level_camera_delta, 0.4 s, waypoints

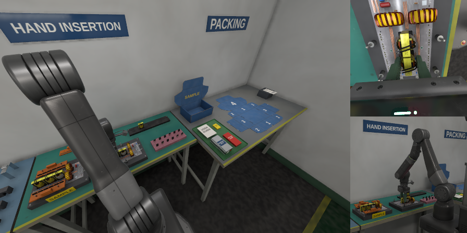R -354 639 443, 0 100 0, 52 -1 -86, 32. Base. Camera 701, 0 62 78, 100 0 0

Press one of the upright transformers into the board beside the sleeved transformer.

R501506499500500500469 B500500500
